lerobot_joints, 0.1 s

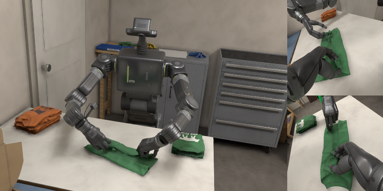R joints 65 19 -41 57 88 -99 -2, 513 -96 830, -74 21 -64, 54 76 -37, 35, tips 15 22 124, 21 71 125, 4 72 125, -12 72 121, -28 74 109. L joints 75 16 -54 39 95 -99 -74, 557 132 798, -27 2 -96, 16 99 -3, 35, tips 15 -22 124, 24 -72 125, 6 -71 125, -10 -41 63, -22 -40 58. Torso joints 220. Base. Camera 1758 217 1590, -92 -10 -37, -13 99 7
{"right_j1.pos": 65.2, "right_j2.pos": 19.2, "right_j3.pos": -41.5, "right_j4.pos": 57.2, "right_j5.pos": 88.3, "right_j6.pos": -99.2, "right_j7.pos": -2.2, "right_grip.pos": 36, "right_thumb_x.pos": 15.1, "right_thumb_y.pos": 21.8, "right_thumb_z.pos": 124.0, "right_index_x.pos": 21.1, "right_index_y.pos": 71.4, "right_index_z.pos": 125.0, "right_middle_x.pos": 3.9, "right_middle_y.pos": 71.8, "right_middle_z.pos": 124.8, "right_ring_x.pos": -12.3, "right_ring_y.pos": 71.6, "right_ring_z.pos": 121.4, "right_little_x.pos": -27.5, "right_little_y.pos": 73.6, "right_little_z.pos": 109.0, "left_j1.pos": 74.7, "left_j2.pos": 15.9, "left_j3.pos": -54.0, "left_j4.pos": 39.2, "left_j5.pos": 94.8, "left_j6.pos": -98.8, "left_j7.pos": -74.4, "left_grip.pos": 36, "left_thumb_x.pos": 15.3, "left_thumb_y.pos": -21.7, "left_thumb_z.pos": 124.4, "left_index_x.pos": 23.6, "left_index_y.pos": -71.7, "left_index_z.pos": 125.0, "left_middle_x.pos": 6.3, "left_middle_y.pos": -71.2, "left_middle_z.pos": 125.4, "left_ring_x.pos": -9.9, "left_ring_y.pos": -41.1, "left_ring_z.pos": 63.5, "left_little_x.pos": -21.7, "left_little_y.pos": -39.9, "left_little_z.pos": 57.7, "t1.pos": 219.8, "forward.pos": 0.0, "left.pos": 0.0, "turn_left.pos": 0.0}

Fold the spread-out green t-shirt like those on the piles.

{"right_j1.pos": 65.2, "right_j2.pos": 19.2, "right_j3.pos": -41.4, "right_j4.pos": 57.3, "right_j5.pos": 88.3, "right_j6.pos": -99.2, "right_j7.pos": -2.2, "right_grip.pos": 36, "right_thumb_x.pos": 15.2, "right_thumb_y.pos": 21.4, "right_thumb_z.pos": 124.0, "right_index_x.pos": 21.2, "right_index_y.pos": 71.2, "right_index_z.pos": 125.0, "right_middle_x.pos": 3.7, "right_middle_y.pos": 71.5, "right_middle_z.pos": 124.9, "right_ring_x.pos": -12.2, "right_ring_y.pos": 71.8, "right_ring_z.pos": 121.4, "right_little_x.pos": -27.4, "right_little_y.pos": 73.9, "right_little_z.pos": 108.9, "left_j1.pos": 74.7, "left_j2.pos": 15.9, "left_j3.pos": -54.0, "left_j4.pos": 39.2, "left_j5.pos": 94.8, "left_j6.pos": -98.8, "left_j7.pos": -74.4, "left_grip.pos": 36, "left_thumb_x.pos": 15.3, "left_thumb_y.pos": -21.2, "left_thumb_z.pos": 124.3, "left_index_x.pos": 23.9, "left_index_y.pos": -72.0, "left_index_z.pos": 125.8, "left_middle_x.pos": 6.4, "left_middle_y.pos": -71.4, "left_middle_z.pos": 125.6, "left_ring_x.pos": -9.9, "left_ring_y.pos": -40.0, "left_ring_z.pos": 65.8, "left_little_x.pos": -20.7, "left_little_y.pos": -38.8, "left_little_z.pos": 59.6, "t1.pos": 219.8, "forward.pos": 0.0, "left.pos": -0.1, "turn_left.pos": 0.0}
